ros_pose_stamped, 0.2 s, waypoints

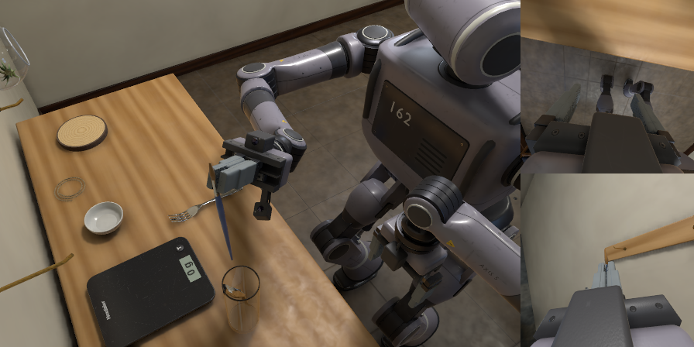R 597 53 386, 75 42 51, 51 -86 -5, 5. L 345 194 120, 0 0 -100, 0 -100 0, 94. Camera 727 379 787, -33 -58 -75, -86 50 0
right_pose: {position: {x: 0.5974, y: 0.0526, z: 0.3862}, orientation: {x: -0.484, y: -0.112, z: -0.834, w: 0.242}}
right_gripper: {position: 0.0054}
left_pose: {position: {x: 0.3447, y: 0.1942, z: 0.1196}, orientation: {x: -1.000, y: 0.000, z: 0.000, w: 0.000}}
left_gripper: {position: 0.0940}

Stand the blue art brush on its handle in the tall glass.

right_pose: {position: {x: 0.5932, y: 0.0522, z: 0.3696}, orientation: {x: -0.480, y: -0.113, z: -0.836, w: 0.241}}
right_gripper: {position: 0.0001}
left_pose: {position: {x: 0.3446, y: 0.1942, z: 0.1197}, orientation: {x: -1.000, y: 0.000, z: 0.000, w: 0.000}}
